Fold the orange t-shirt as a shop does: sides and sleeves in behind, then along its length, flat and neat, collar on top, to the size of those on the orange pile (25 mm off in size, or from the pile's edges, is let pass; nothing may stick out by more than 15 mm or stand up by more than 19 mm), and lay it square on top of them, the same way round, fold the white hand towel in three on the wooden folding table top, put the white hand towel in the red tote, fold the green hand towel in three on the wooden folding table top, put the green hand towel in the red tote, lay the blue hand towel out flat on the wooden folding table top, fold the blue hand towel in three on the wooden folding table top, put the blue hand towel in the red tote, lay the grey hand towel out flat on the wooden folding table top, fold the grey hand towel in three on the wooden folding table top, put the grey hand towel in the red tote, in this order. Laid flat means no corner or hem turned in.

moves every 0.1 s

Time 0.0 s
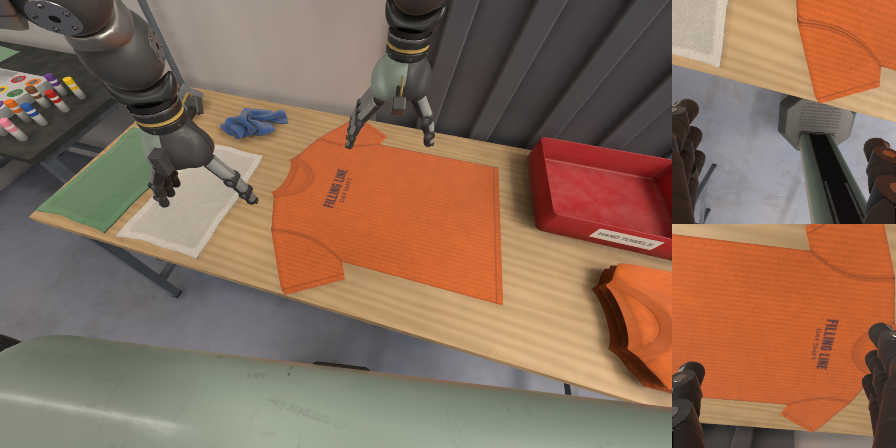C557 R526585355501600500401501512126t500425645i523574647m500574647r477574647e573497297 L444592327500600500599500489126t500576645i523426647m500426647r477426647e387497284 E506556

R501499499 L501499499
E491499
E468497
R501500498 E435494
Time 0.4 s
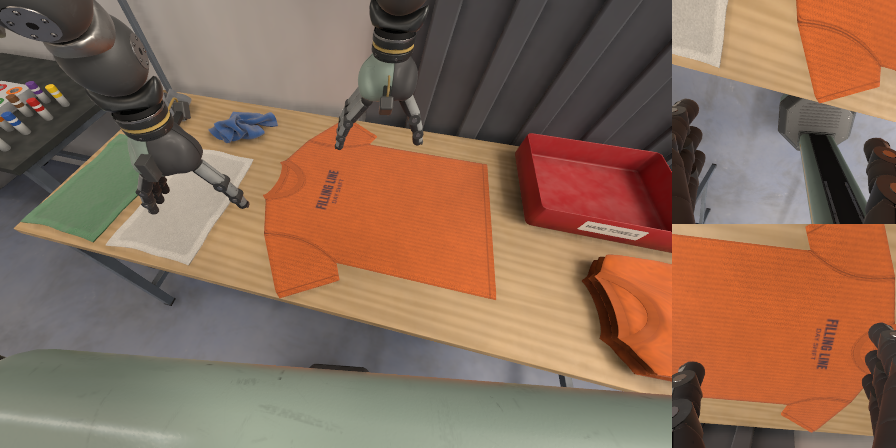C556 R517585356501600500400501505126t500425645i523574647m500574647r477574647e568497302 L437592323500600500600500497126t500576645i523426647m500426647r477426647e383497275 E502556

E402492
E378489
E366488
E369488
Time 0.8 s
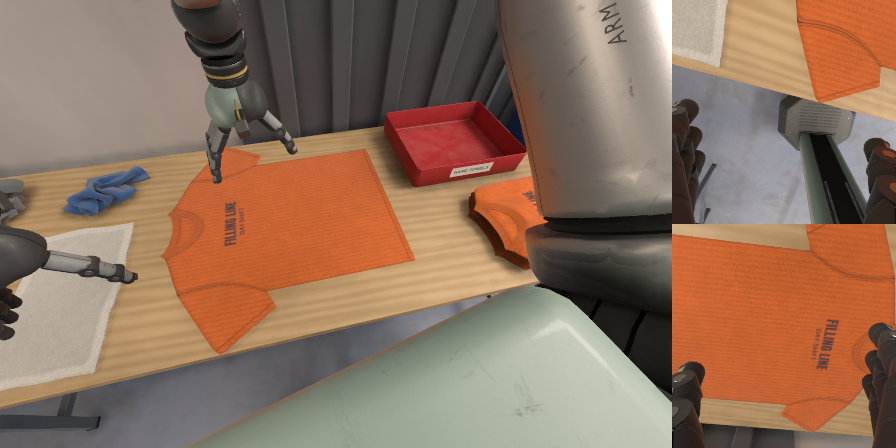C554 R453586348501600500411501455126t500425645i523574647m500574647r477574647e524498326 L400593279500600500589500547126t500576645i523426647m500426647r477426647e377498211 E472553

E386490
E416493
E451496
hold
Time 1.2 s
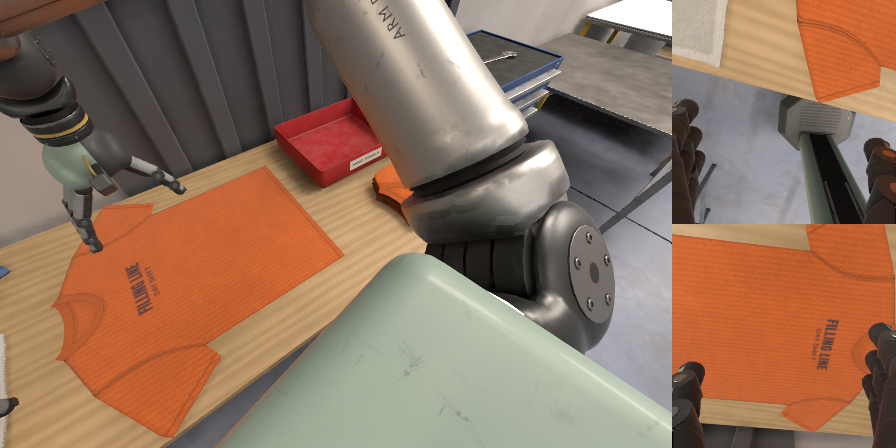C552 R416587324501600500432501427126t500425645i523574647m500574647r477574647e490499328 L390594242500600500567500574126t500576645i523426647m500426647r477426647e391498170 E452552

hold
hold
hold
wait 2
B500500498
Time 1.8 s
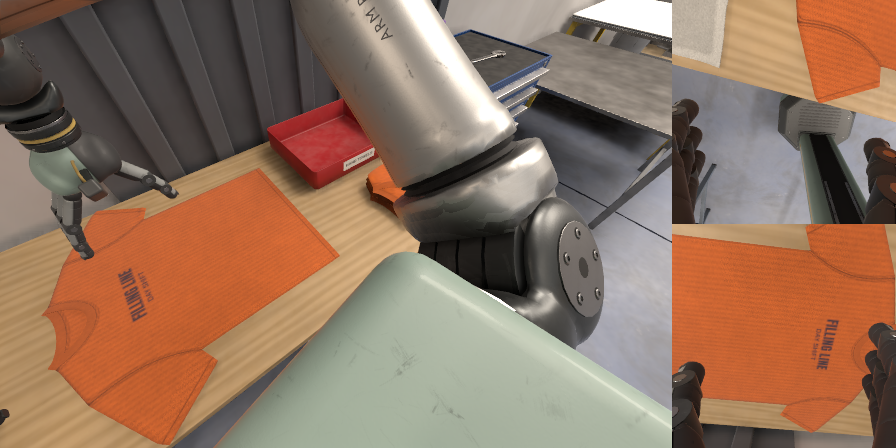C552 R414587323501600500433501426126t500425645i523574647m500574647r477574647e489499328 L389594240500600500566500575126t500576645i523426647m500426647r477426647e392499168 E451552

B501499490
L502499500 B503497477
B505494462
B507492450
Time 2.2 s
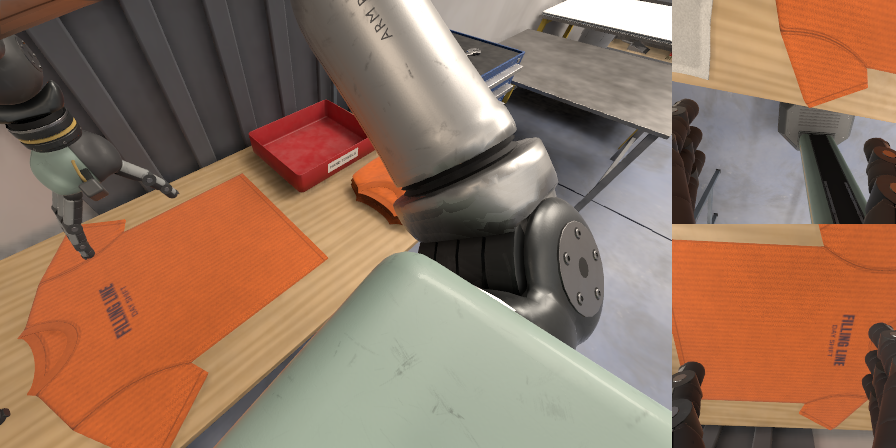C552 R414586323501600501433501426126t500425645i523574647m500574647r477574647e487499328 L390594240500600501566500575126t500576645i523426647m500426647r477426647e393499166 E451552

B508491440
B509491433
B509490428
B509489428
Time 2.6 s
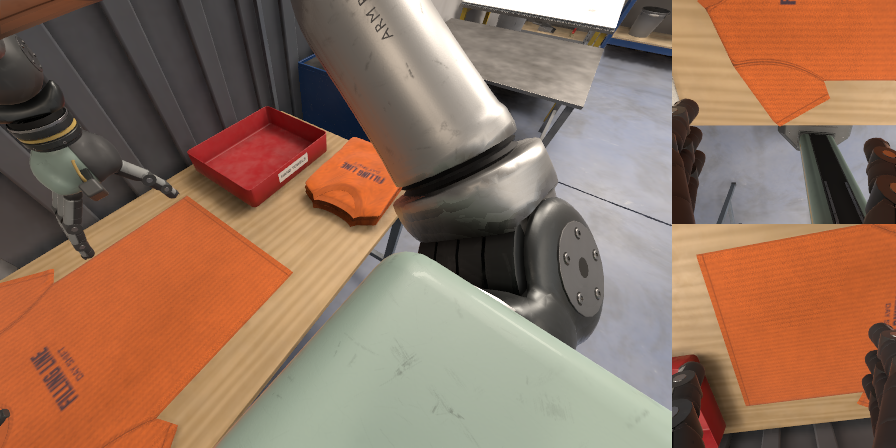C552 R414587323501600500433501426126t500425645i523574647m500574647r477574647e489499328 L390594240500600500566500575126t500576645i523426647m500426647r477426647e392498168 E451552

B508490431
B508491436
B507492446
B506494456
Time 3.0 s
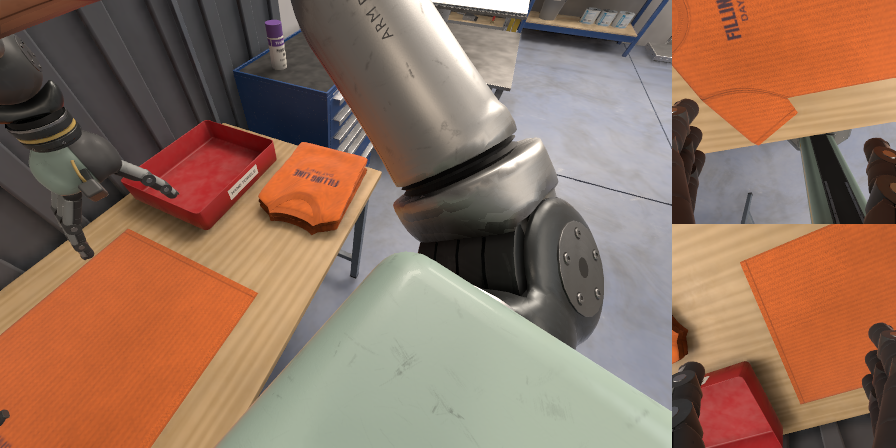C552 R414587323500600500433500426126t500425645i523574647m500574647r477574647e487499326 L390594240500600500566500575126t500576645i523426647m500426647r477426647e392498165 E451552

B504496470
B502498485
hold
hold
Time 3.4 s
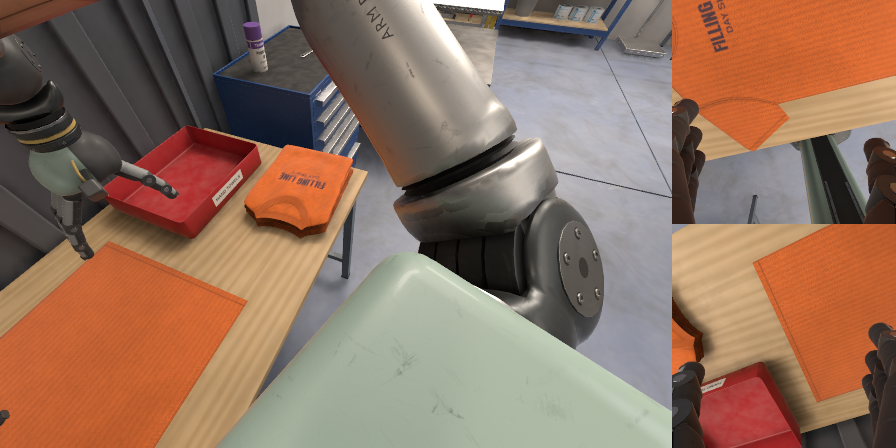C552 R414586323500600500433500426126t500425645i523574647m500574647r477574647e489499328 L390594240500600500566500575126t500576645i523426647m500426647r477426647e392498168 E451552

hold
hold
hold
hold
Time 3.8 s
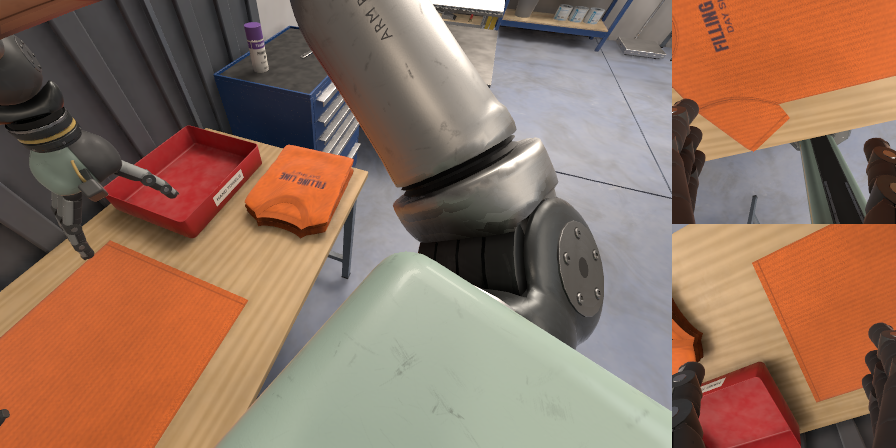C552 R414587323501600500433501426126t500425645i523574647m500574647r477574647e489499328 L389594240500600500566500575126t500576645i523426647m500426647r477426647e392499168 E451552

hold
hold
hold
B501502505
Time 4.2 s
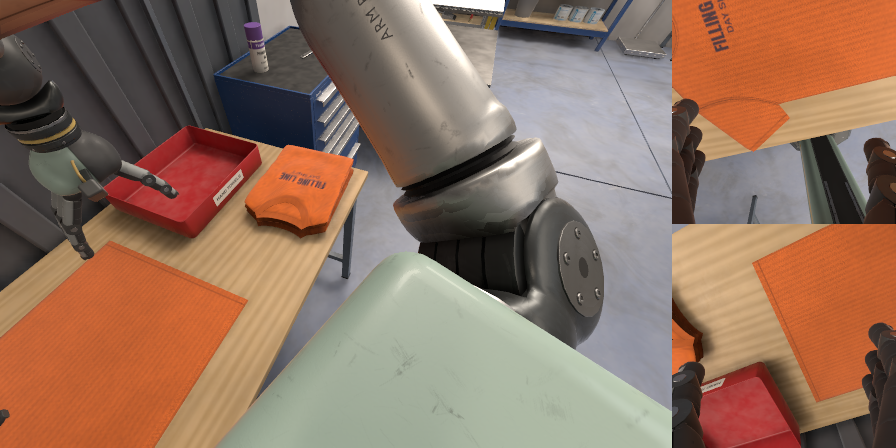C552 R414587323501600500433501426126t500425645i523574647m500574647r477574647e489499328 L389594240500600500566500575126t500576645i523426647m500426647r477426647e392499168 E451552

B503507518
B506515536
B508521551
B509525560
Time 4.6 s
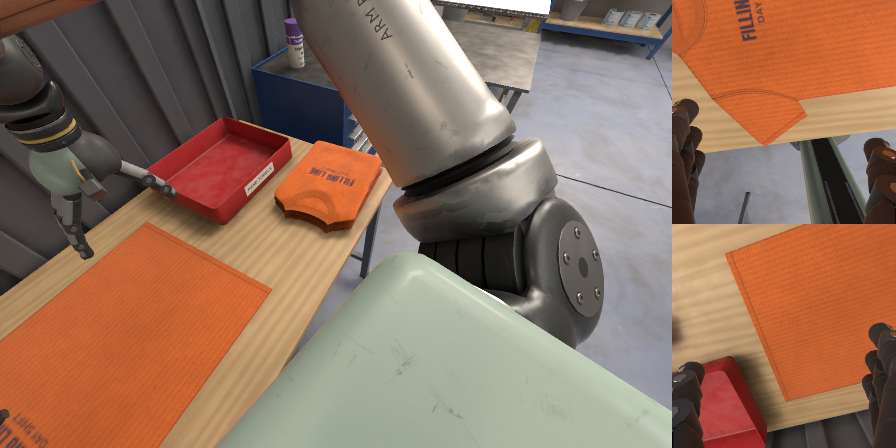C552 R414587323500600500433500426126t500425645i523574647m500574647r477574647e491499328 L389593239500600500566500575126t500576645i523426647m500426647r477426647e391498170 E451552

B509526563
B509526562
B508522554
B506516541
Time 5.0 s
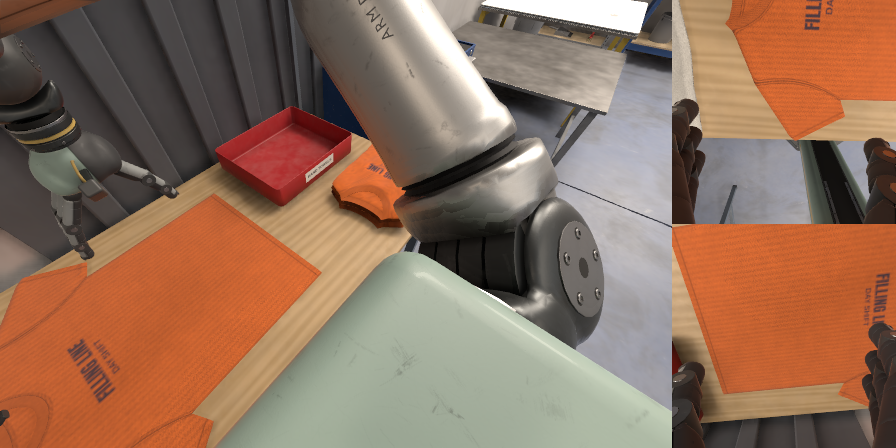C552 R415587323501600501433501426126t500425645i523574647m500574647r477574647e493499329 L390594240500600501566499575126t500576645i523426647m500426647r477426647e393499171 E451552

B504509526
hold
hold
hold
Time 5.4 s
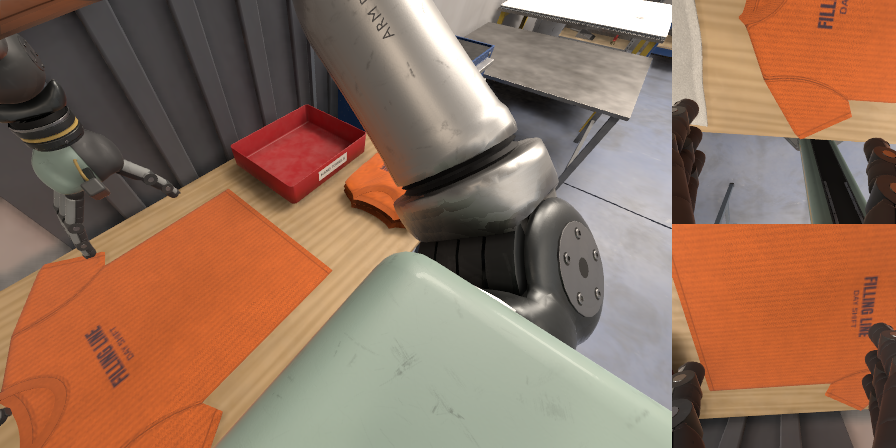C552 R415587323501600500433501426126t500425645i523574647m500574647r477574647e490499328 L390594240500600500566500575126t500576645i523426647m500426647r477426647e392498169 E451552

hold
hold
hold
hold
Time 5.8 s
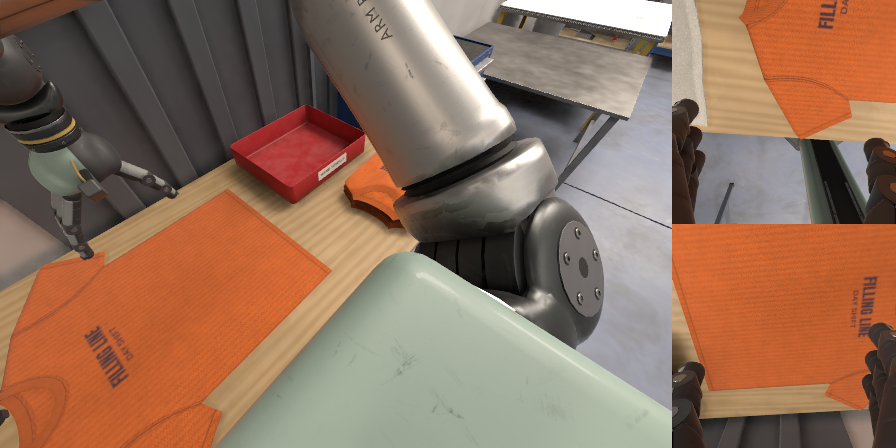C552 R414587323501600500433501426126t500425645i523574647m500574647r477574647e489499328 L389594240500600500566500575126t500576645i523426647m500426647r477426647e392499168 E451552

hold
hold
E505501
E525503
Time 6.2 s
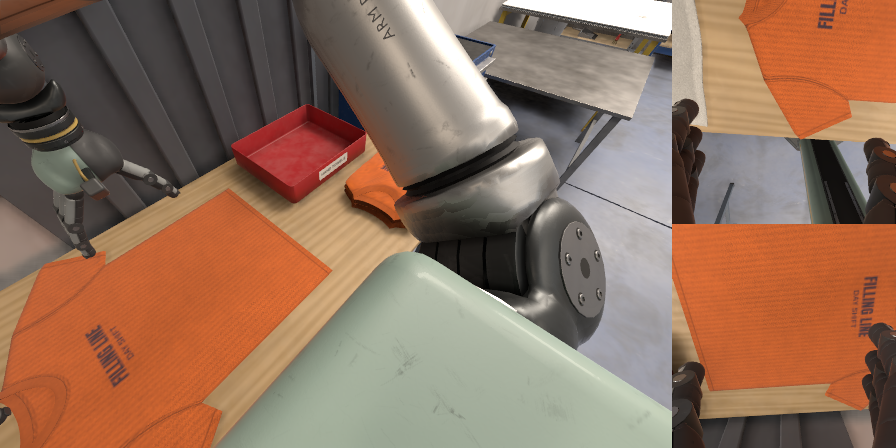C552 R415587324500600500432501426126t500425645i523574647m500574647r477574647e490499328 L390594241500600500567500574126t500576645i523426647m500426647r477426647e391498169 E452552

E556506
E590510
E615514
E628515
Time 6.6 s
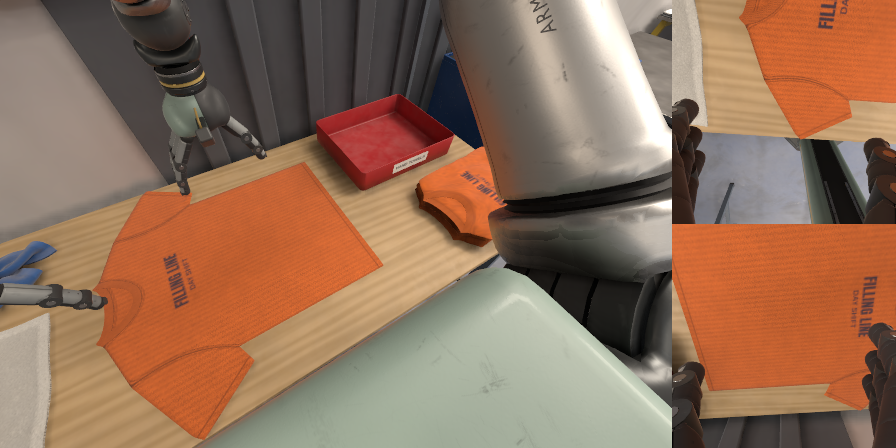C554 R448586346501600500413501451126t500425645i523574647m500574647r477574647e520498327 L398593275500600500586500550126t500576645i523426647m500426647r477426647e378498206 E470554

E623515
E603512
E570508
hold
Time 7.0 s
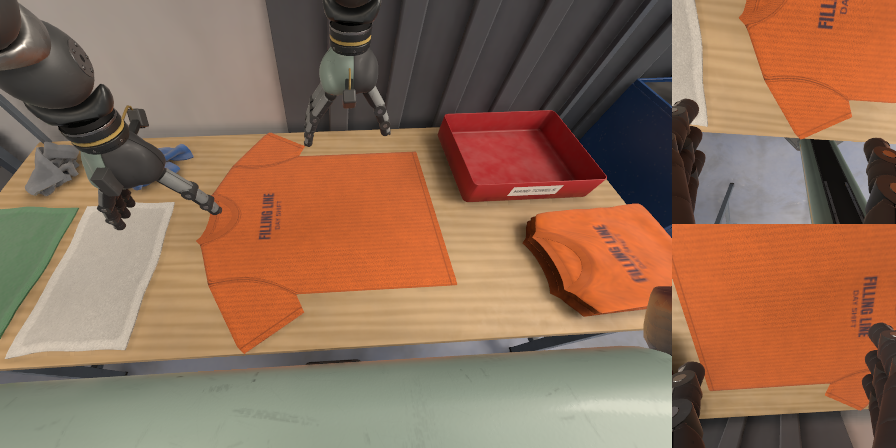C557 R506585357501600500400501496126t500425645i523574647m500574647r477574647e562497308 L430592317500600500600500506126t500576645i523426647m500426647r477426647e380497265 E497557

hold
hold
hold
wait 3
L500499499
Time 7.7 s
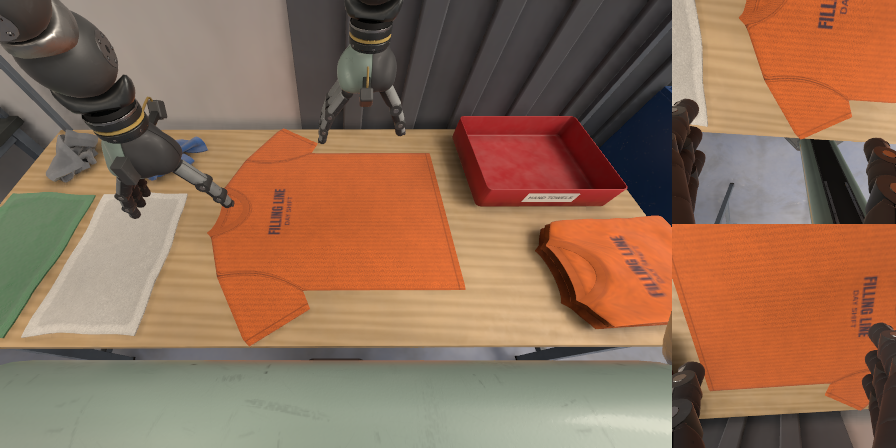C558 R513585357501600500400501501126t500425645i523574647m500574647r477574647e566497304 L434592321500600500600500500126t500576645i523426647m500426647r477426647e382497272 E500557

L499499499500499500500
L496498500501497500500
L493497501501495500500
L489497501502493500500e497499493
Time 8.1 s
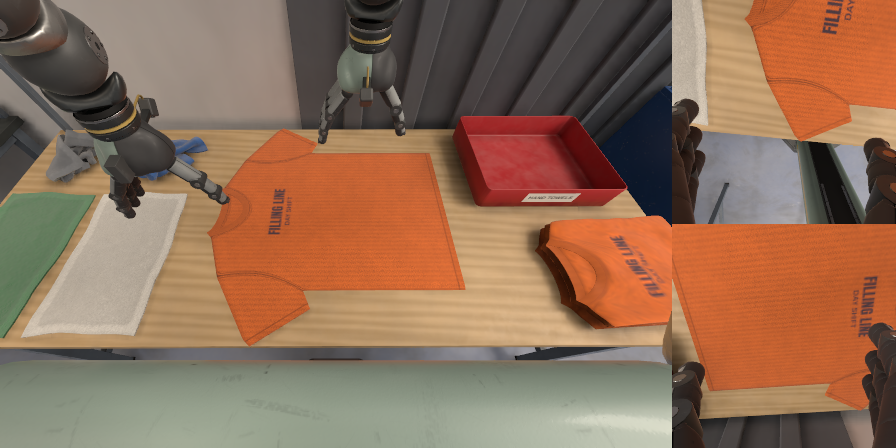C558 R513585357501600500400501501126t500425645i523574647m500574647r477574647e566497304 L432591321500600501600500504126t500576645i523426647m500426647r477426647e380497270 E500557

L486497501502492500500e495499489
L483496501502490500500e493501488
L481496501502488499500e491502486
L478496500503487499500e490503484
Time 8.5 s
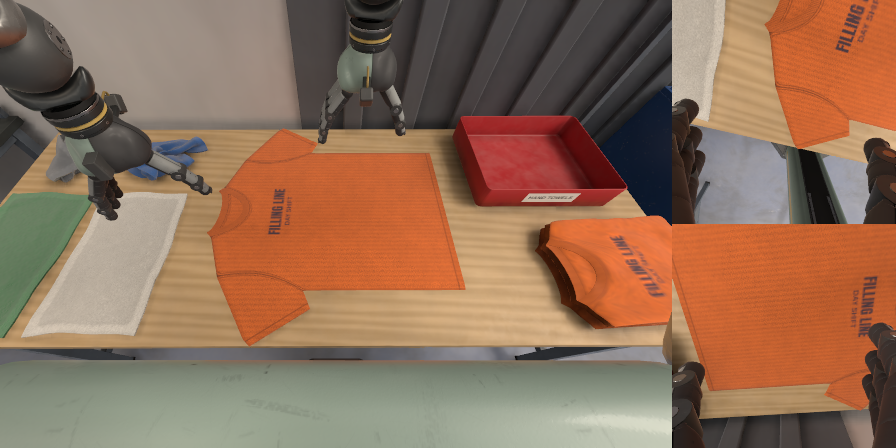C558 R513585357501600500400501501126t500425645i523574647m500574647r477574647e566497304 L423590323501600505598497522126t500576645i523426647m500426647r477426647e377498264 E500557

L476497500503486499500e489505482
L475497499503484498500e489506481
L474498498503483497500e488508480
L474500497503482497500e487510479
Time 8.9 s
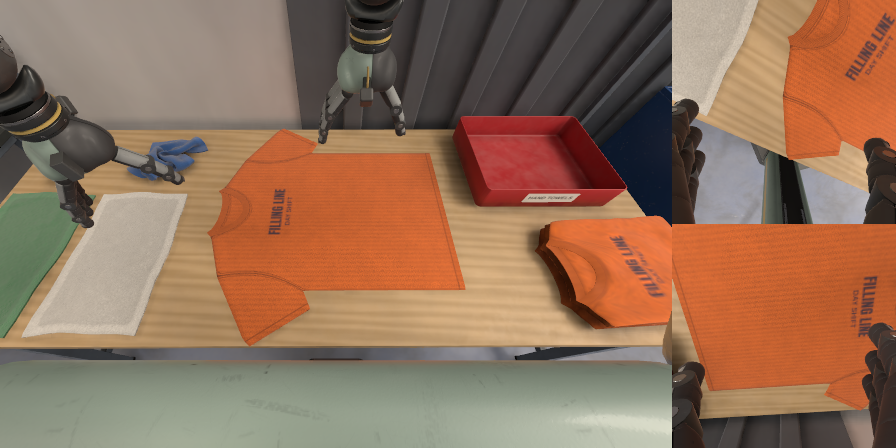C558 R513585357501600500400501501126t500425645i523574647m500574647r477574647e566497304 L412590323504599510589492545126t500576645i523426647m500426647r477426647e371501255 E500557

L474503496502481496500e487513479
L475504495502481495500e487516479
L477507494502481494500e486519479
L479510493501481494500e486521481
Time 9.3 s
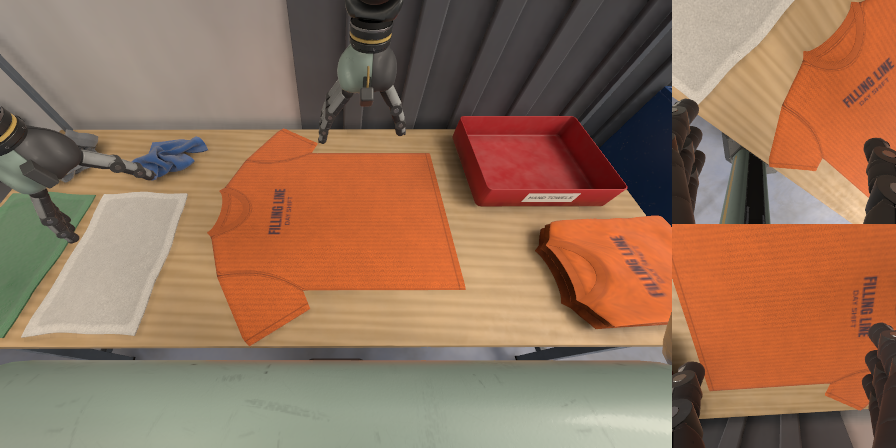C558 R513585357501600500400501501126t500425645i523574647m500574647r477574647e566497304 L401593321509599514571483568126t500576645i523426647m500426647r477426647e365509244 E500557

L483513493500481493500e487523484
L487516493500481492500e488526485
L491518494499482491500e489529489
L496520495498483491500e490530493
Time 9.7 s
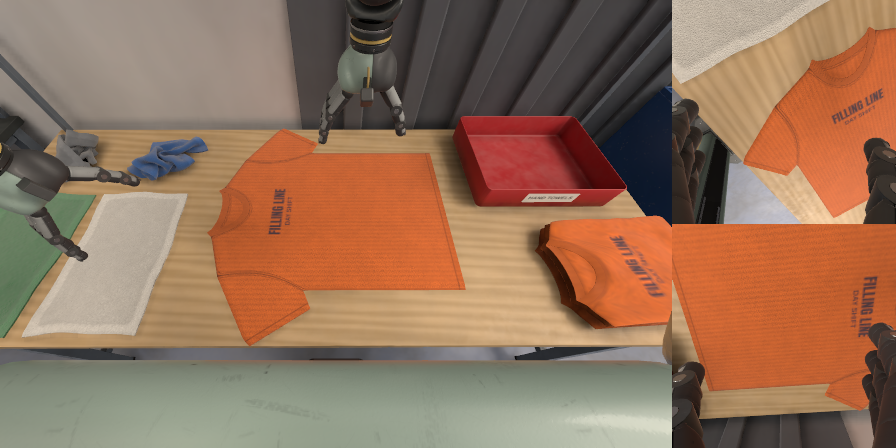C558 R513585357501600500400501501126t500425645i523574647m500574647r477574647e566497305 L395600319518597517547476585126t500576645i523426647m500426647r477426647e359521237 E500557

L501522497497485491500e491531498
L507524498497486491500e492535502
L512525499496487491500e492537504
L516525501496489491500e495536509
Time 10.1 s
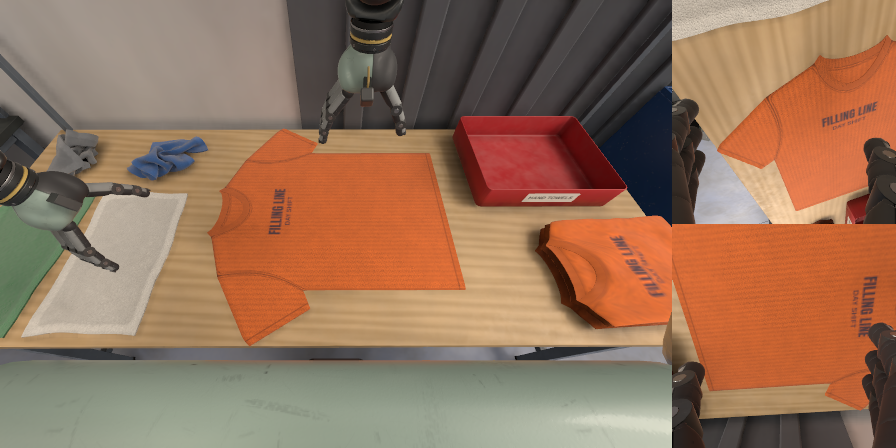C558 R513585357501600500400501501126t500425645i523574647m500574647r477574647e566497305 L399611319528594516525476594126t500576645i523426647m500426647r477426647e355535237 E500557

L520524503495490492500e495535513
L524522504495492493500e497533519
L526521505494494494500
L529519506494495495500
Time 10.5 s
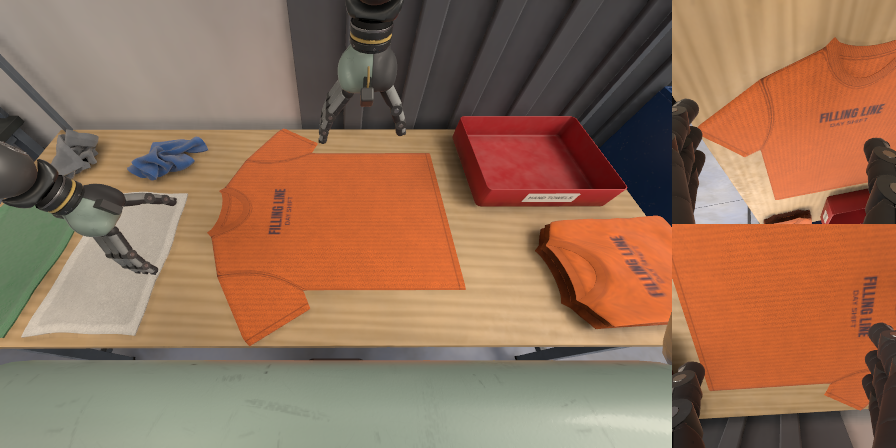C558 R513585357501600500400501501126t500425645i523574647m500574647r477574647e566497304 L409621321537592512512483598126t500576645i523426647m500426647r477426647e355548243 E500557

L529518506494495497500e503523526
L529515506495497498500e504514529
L528512507495498500500e507511532
L526511506495498501500e508509533
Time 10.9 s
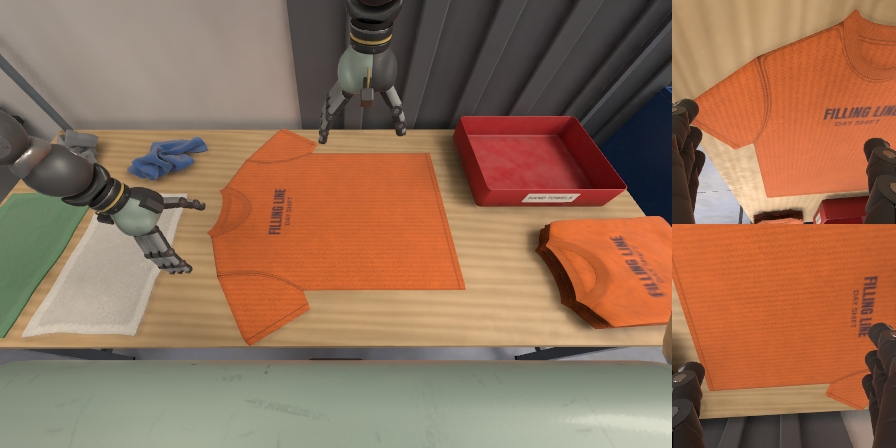C558 R513585357501600500400501501126t500425645i523574647m500574647r477574647e566497304 L421629324538592506507491599126t500576645i523426647m500426647r477426647e357556255 E500557

L523510505495499502500e509505532
L520508505496499504500e510501532
L517506505496499505500e511498531
L514505504497500506500e511494529
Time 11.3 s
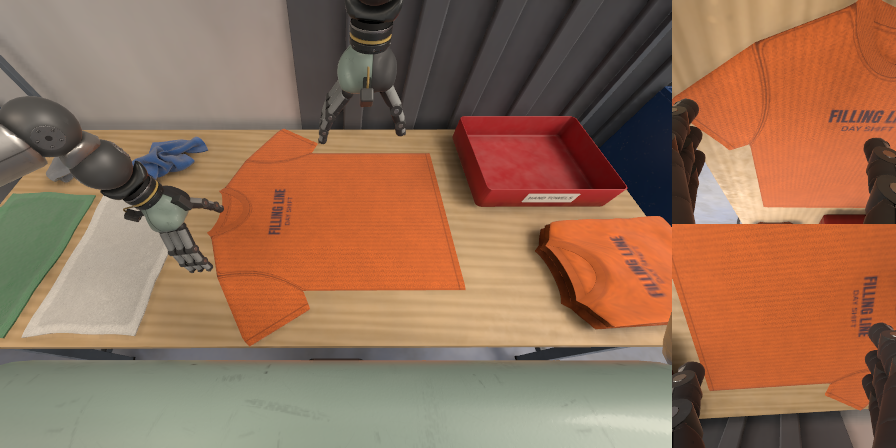C558 R513585357501600500400501501126t500425645i523574647m500574647r477574647e566497304 L429632327533595500506498600126t500576645i523426647m500426647r477426647e361557268 E500557

L510504505498500507500e511491527
L507502505498499508500e512489527
L504501505498499508500e512487525
L501500505499499508500e511487521
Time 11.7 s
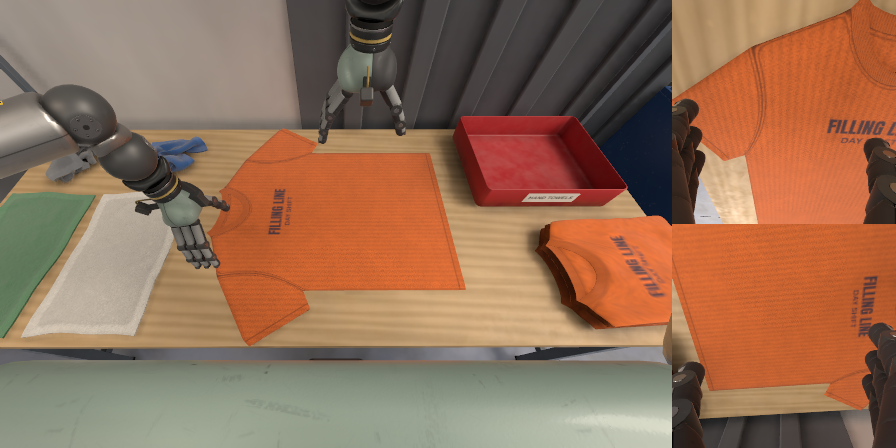C558 R513584357501600500400501501126t500425645i523574647m500574647r477574647e566497304 L431633329521598497505502600126t500576645i523426647m500426647r477426647e365551278 E500557

L499499505500499508500e510487518
L498498505501499508500e510486516
L496498505501498508500e509487514
L495498505501498507500e511488513
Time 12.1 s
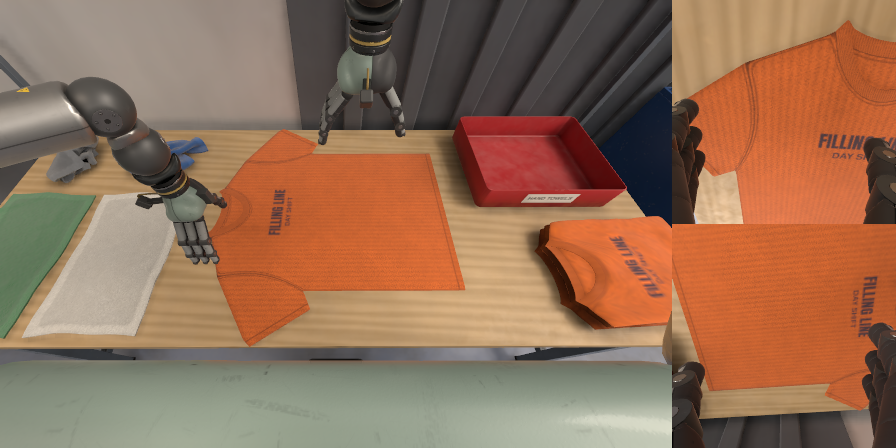C558 R513585357501600500400501501126t500425645i523574647m500574647r477574647e566496304 L429633332510599499502501600126t500576645i523426647m500426647r477426647e369546285 E500557

L495497504500499507500e509488512
L495496503501499506500e509490510
L496497502501499505500e506492507
L497497502501499503500e506495506
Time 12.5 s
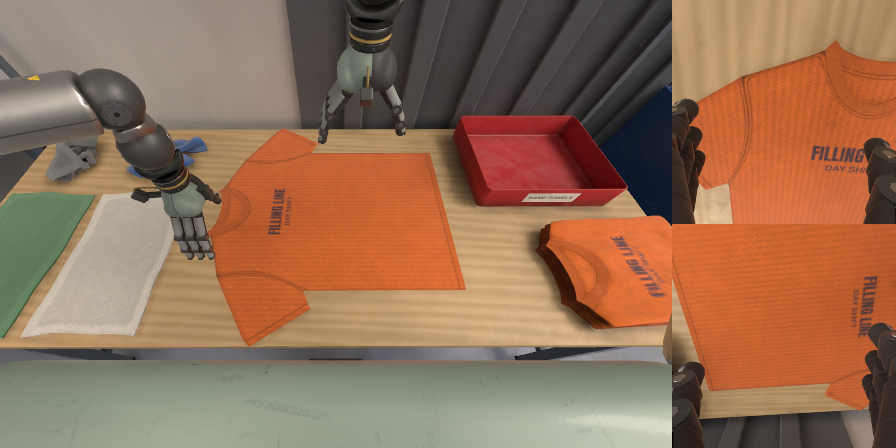C558 R513584357501600500400501501126t500425645i523574647m500574647r477574647e566496304 L426632334502600500501500600126t500576645i523426647m500426647r477426647e372541288 E500557

L498498501501499502500e504496504
L499498500500500502500
L500498499500500501500
L501499499
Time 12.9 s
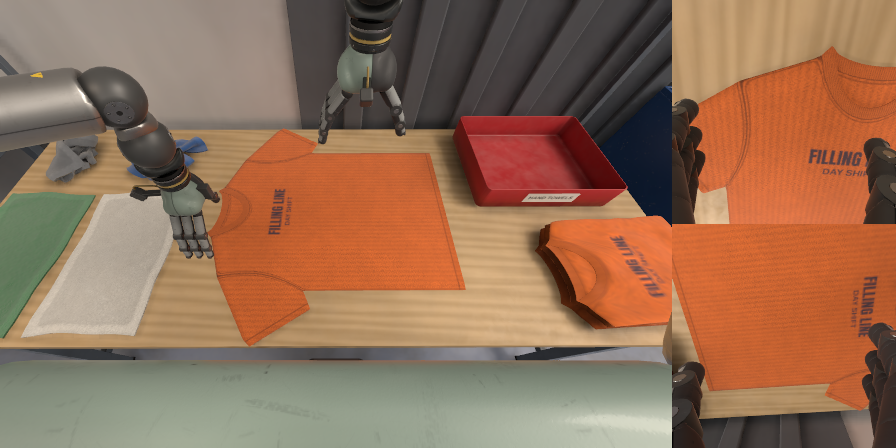C558 R513585357501600500400501501126t500425645i523574647m500574647r477574647e566497304 L426632334500600500500500600126t500576645i523426647m500426647r477426647e373540289 E500557

hold
L501499499
hold
hold
hold
L502498498
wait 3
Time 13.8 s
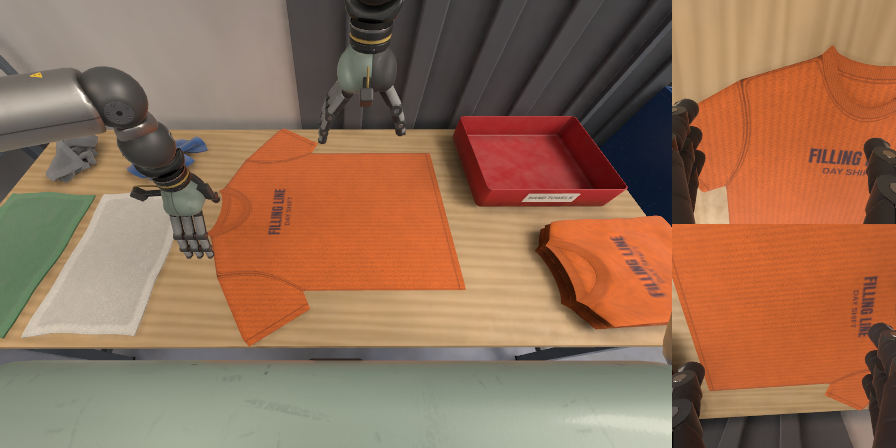C558 R513585357501600500400501501126t500425645i523574647m500574647r477574647e566497304 L426632334500600500500500600126t500576645i523426647m500426647r477426647e373540289 E500557

R507505496500497500500t500503500i500497500m500497500r500497500 L501500499t500497500i500503500m500503500r500503500
R513511494500492500500t500506500i500494500m500494500r500494500 L501502499t500493500i500507500m500507500r500507500e503498503
R518515493500488500500t500509500i500491500m500491500r500491500 L501504498t500491500i500509500m500509500r500509500e502495502
R521517492500486500500t500510500i500490500m500490500r500490500 L502504499t500490500i500510500m500510500r500510500e503495503
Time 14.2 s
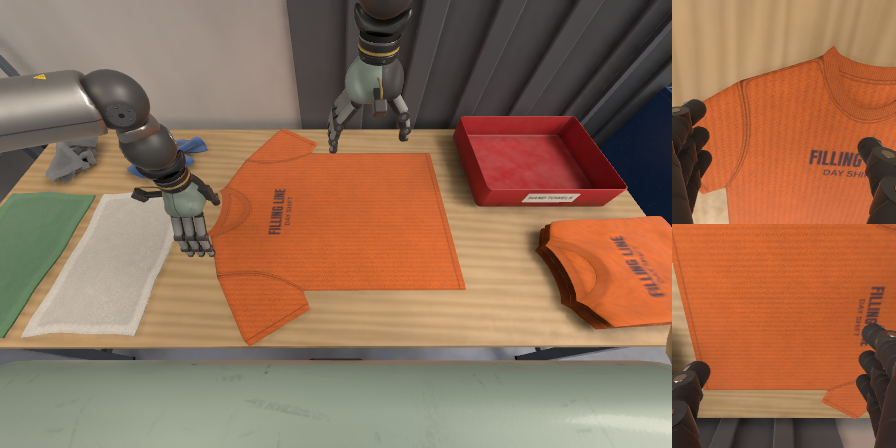C558 R517589355501600500400501491119t500431645i523567647m500567647r477567647e571497304 L426633334500600500500500600119t500569645i523433647m500433647r477433647e373539289 E500557

R522519491500484501500t500509500i500490500m500490500r500490500 L501505499t500490500i500510500m500510500r500510500
R523520491500483500500t500508499i500490499m500490499r500490499 L501505499t500492500i500510500m500510500r500510500
R523521491500483500500t500506499i500489499m500489499r500489499 L501505498t500494500i500511500m500511500r500511500
R524521491500484500500t500506500i500489500m500489500r500489500 L500506498t500494500i500511500m500511500r500511500
